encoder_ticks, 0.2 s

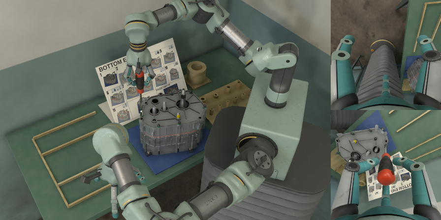R joints 123 17 -107 79 -94 109 -149, 521 -70 372, 0 0 -100, 99 -13 0, 37, tips 0 -26 146, 23 13 147, -23 13 146. L joints 117 67 -97 111 -120 128 -11, 409 369 312, 0 0 -100, 98 -19 0, 142, tips 0 82 146, 71 -41 147, -71 -41 147. Torso joints 352. Base. Camera 53 927 1295, 24 -67 -70, -94 -35 0
3443,2237,834,2951,980,3292,348,37,0,-26,146,23,13,147,-23,13,146,3375,2810,947,3316,687,3505,1921,142,0,82,146,71,-41,147,-71,-41,147,352,0,0,2048

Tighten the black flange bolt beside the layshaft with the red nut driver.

3445,2237,830,2951,984,3289,148,27,0,-21,146,18,10,147,-19,12,146,3375,2810,947,3316,687,3505,1921,142,0,82,147,71,-41,147,-71,-41,147,352,0,0,2048
